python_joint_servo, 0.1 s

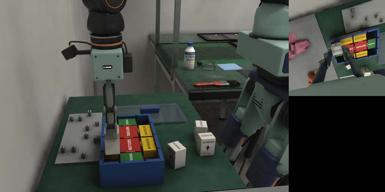R joints -18 52 14 82 -15 49 37, 546 263 913, -1 -1 -100, 1 -100 1, 40. Torso joints 429. Camera 530 822 1217, -10 -92 -39, -99 11 0
arm.servo_j([-0.315, 0.900, 0.246, 1.432, -0.263, 0.850, 0.638])
arm.gripper.move(0.040)
torso.move(0.429)

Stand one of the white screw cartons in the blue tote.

arm.servo_j([-0.318, 0.920, 0.242, 1.422, -0.265, 0.829, 0.639])
arm.gripper.move(0.030)
